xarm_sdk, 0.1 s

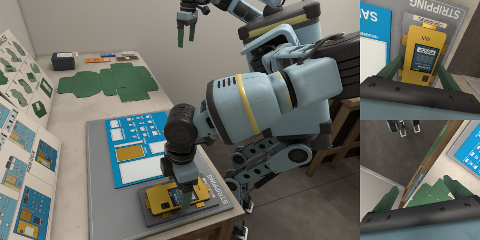R 425 77 271, 0 0 -100, 0 100 0, 110. L 187 642 48, -1 -1 -100, -71 71 0, 88. Base. Camera 50 990 518, 32 -77 -56, -91 -42 5
right.set_servo_cartesian([425.0, 76.9, 271.3, 180.0, 0.0, 180.0])
right.set_gripper_position(850)
left.set_servo_cartesian([186.6, 641.9, 48.3, -179.9, -0.6, -134.9])
left.set_gripper_position(684)
base.move(0.0, 0.0, 0.0)

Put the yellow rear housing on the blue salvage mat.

right.set_servo_cartesian([424.9, 77.0, 271.3, 180.0, 0.0, 180.0])
left.set_servo_cartesian([186.2, 643.2, 44.3, -180.0, -0.1, -134.9])
base.move(0.0, -0.1, 0.0)
